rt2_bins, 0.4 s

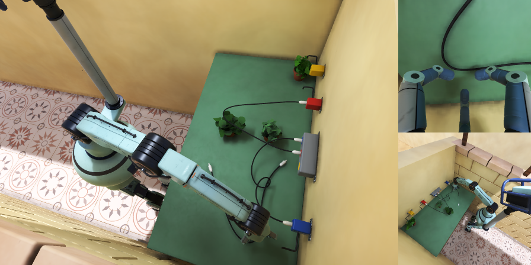R 681 -168 46, 10 -1 -99, 59 81 5, 41, tips 0 -29 133, 25 14 133, -24 14 133. Base. Camera 637 -284 1043, -26 42 -87, 95 28 -15

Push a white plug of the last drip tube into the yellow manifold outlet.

0 132 128 97 128 128 128 181 128 128 128 128 128 128 128 128 128 128 128 128
